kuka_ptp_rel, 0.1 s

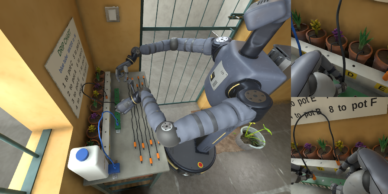R joints 69 34 -73 72 107 -38 21, 661 -53 157, -19 73 -65, 97 25 0, 8, tips 15 30 124, 15 64 125, 6 43 74, -10 40 66, -21 39 60. L joints 75 26 -100 92 22 -79 155, 659 106 70, 55 -32 -77, -50 -86 -1, 0, tips 15 -39 124, 16 -54 126, 6 -44 70, -10 -41 62, -21 -39 56. Torso joints 660. Base. Camera 445 585 751, 5 -66 -75, -99 -14 6

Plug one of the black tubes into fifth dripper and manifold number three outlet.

R: GRIP(8.5)
L: SET_middle({middle_x 0.0, middle_y -0.1, middle_z -1.5})
L: SET_ring({ring_x 0.1, ring_y 0.1, ring_z -2.3})
L: SET_little({little_x -0.5, little_y 0.0, little_z -1.6})
